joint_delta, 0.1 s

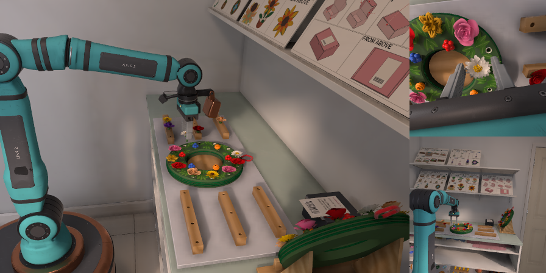R joints -14 -5 106 -1 79 -5, 585 132 949, 0 -1 -100, -34 94 -1, 45. Base. Camera 629 -953 1499, 2 89 -46, 100 0 4

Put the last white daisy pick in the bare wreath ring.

R477501521505478523490 B500500500
